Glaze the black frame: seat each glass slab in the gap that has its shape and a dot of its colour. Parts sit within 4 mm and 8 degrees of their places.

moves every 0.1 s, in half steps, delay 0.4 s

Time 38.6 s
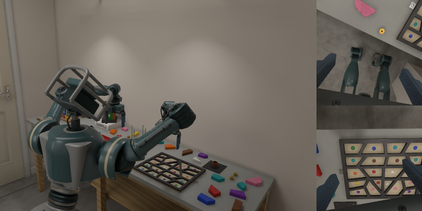C515 R520637546500600501410500544110e530571471 L442626587500600500590500456110e368583590

hold
R500494500 L500494500
R500480500e500482500 L500480500e500482500
R500462500e500464500 L500462500e500464500
R500450500e500452500 L500452500e500452500
R500450500e498452499 L500450500e501452498
R500454500e500456500 L500454500e500456500
R500466500e502460501 L500466500e499460502
R500482500e503474502 L500484500e499476502
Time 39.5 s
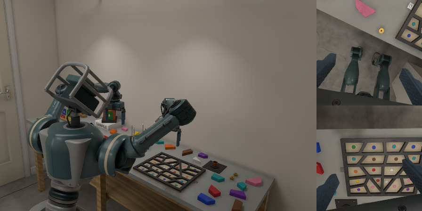C515 R520632546500600501410500544110e530567471 L442621587500600501590500456110e368579590

hold
R500502500
L500498500
hold
hold
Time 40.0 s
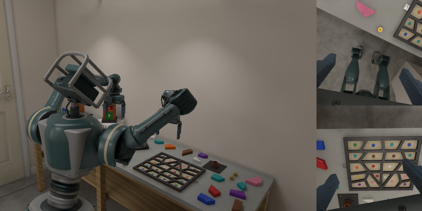C515 R520623546500600501410500544110e530556471 L442612587500600500590500456110e368569590

R503498499
R508496498501504498500
R516494493501508498500
R524492487502512497500
R535490481503516495500e495498474
R542488477503520495500e494496468
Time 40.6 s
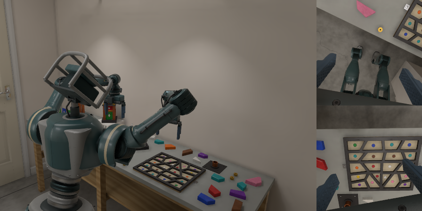C515 R520623546500600501410500544110e530557471 L442612587500600500590500456110e368569590

R548484471503524495500e495498462
R554484465504528493500e497504456
R558484458506532494500e495506450
R560486452505534496500e497510447
R563488447505536496500e497514444
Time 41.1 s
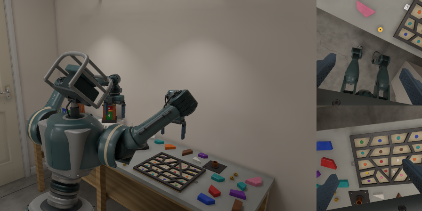C515 R528621542504600503416502554110e529557466 L442612587500600500590500456110e368569590

R563492442507538497500e496520441
R561496439508540498500
R557502434507542500500
R552510433506542501500
R548518436507542504500
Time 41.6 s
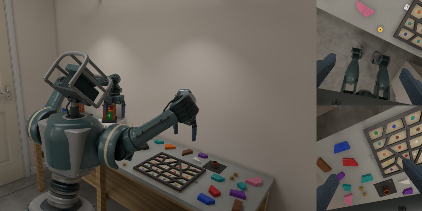C515 R543617530509599506436501576110e529559452 L442612587500600500590500456110e368569590

R545524438506542506500e501546452
R538532441505540508500e505554456
R531540449504538509500e507558462
R526544457503534511500e507558469
R518546466503532511500e509558477
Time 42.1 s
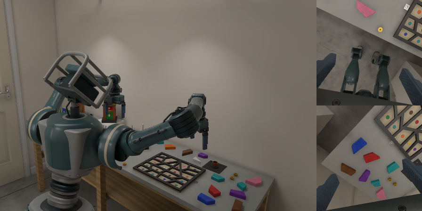C515 R558618514511599510468494595110e528568437 L442612587500600500590500456110e368569590

R513550475503530511500e512560484
R509552485500528512500e514556492
R507550492498524511500e516554500
R503548499497522510500e517554506
R500544507498518508500e517548510
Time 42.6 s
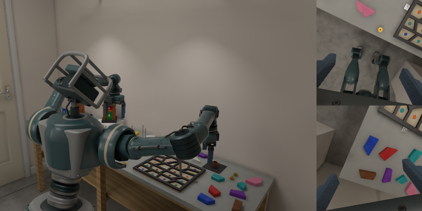C515 R566628501505599511502488599110e530583428 L442612587500600500590500456110e368569590

R499540513496516507500e518544516
R497534517495514504500e517538518
R497530520495512504500e516530519
R497526520495512501500e516524519
R499520521495510501500e516518524
